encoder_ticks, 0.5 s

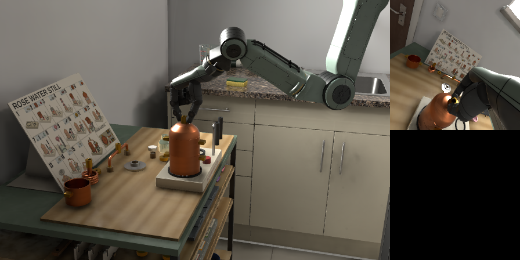R joints -28 7 114 -26 -89 36, 573 169 1079, 7 -1 -100, 96 -27 7, 3, tips 20 40 148, 21 71 150, 8 54 76, -14 51 67. Torso joints 838. Base. Camera 222 1445 1504, 23 -91 -33, -97 -24 1
1735,2129,3350,1751,1035,2458,3,20,40,148,21,71,150,8,54,76,-14,51,67,838,0,0,2048

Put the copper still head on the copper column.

1735,2127,3351,1751,1036,2458,6,20,37,148,21,73,150,8,53,76,-13,51,68,838,0,0,2048
